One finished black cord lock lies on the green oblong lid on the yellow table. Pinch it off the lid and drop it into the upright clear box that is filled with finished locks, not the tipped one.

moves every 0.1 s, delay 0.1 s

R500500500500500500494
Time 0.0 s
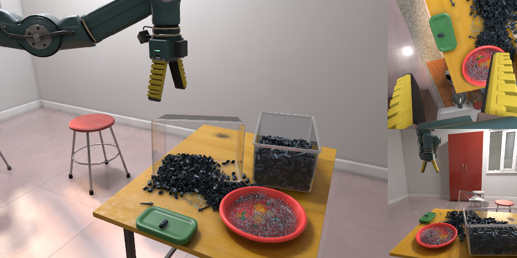C523 R486554436500600500544500590092e414519437

R500505499500504500500
R499513498500511500487
R497523495500516500500
R497531494500519500493
R497534493500520500500
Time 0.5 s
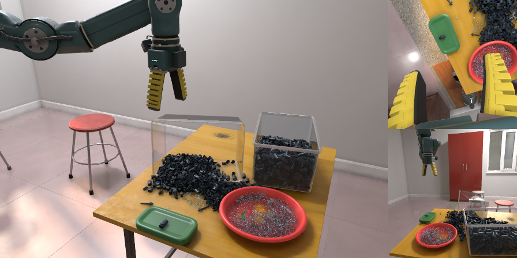C523 R485562435500600500559500581077e413521437

R497535492500519500493
R496535492500519499500
R496535492500519499493
R496535492500519500500
R497535493500519500492
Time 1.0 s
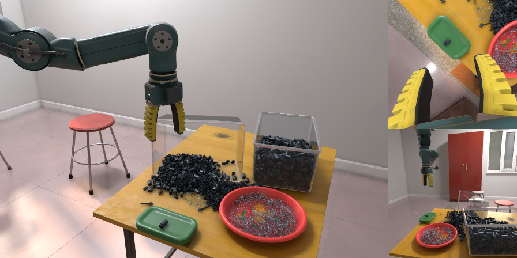C523 R483581431499600500584500554062e409527435

R497535493500519499500
R496535492500519499492
R497535492500519499500
R498535493499519500493
R497535494499519500500
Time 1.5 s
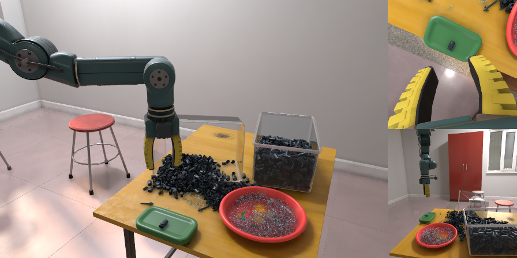C523 R482601426499600500598500520046e408532434

R497535494500519499492
R497535494500519499500
R498535495500519499500
R498533496500519499500
R498529497500519499500
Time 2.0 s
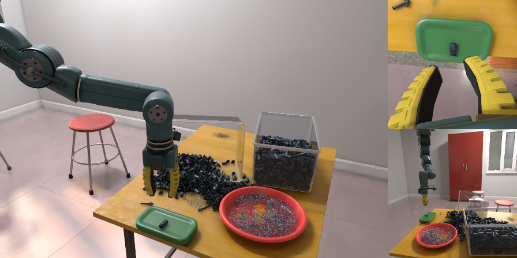C523 R480620423499600500599501484036e410537434

R499523498500517499500
R500518499500516500500
R500511499499511500500
R500504500499505499500
hold
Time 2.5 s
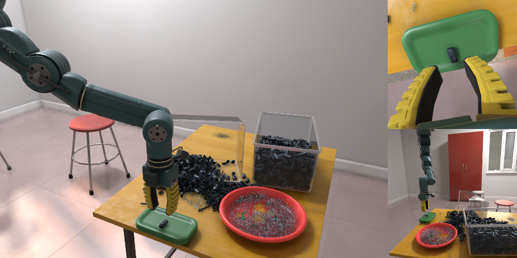C523 R480630422500600500591500458036e414540434

Re498504500
hold
hold
R501502500500500500490
R502516501501501500500
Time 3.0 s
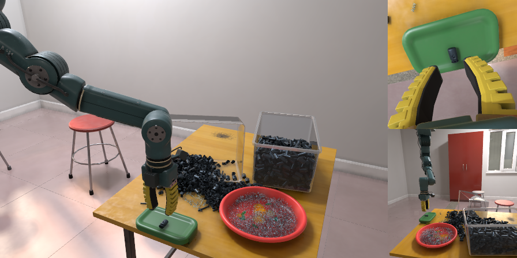C523 R480630423500600500590500457036e412541434

R503530502
R502530502500501500500
R501522501
R499514500
R500507500500500500500
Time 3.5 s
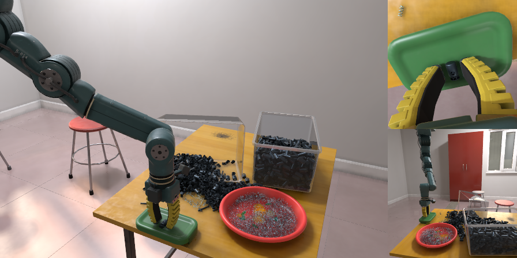C523 R481643423500600500590500456027e419543435

R500503500
R500502500500500500497
R499502500500500500490
R499503500500500500490
R499502500500500500490
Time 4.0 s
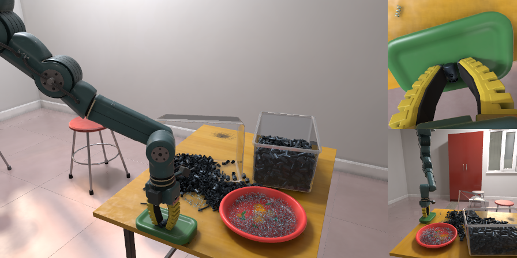C523 R481643423500600500590500456018e420543435

hold
hold
hold
hold
R498502500500500500496
R498502500500500500504
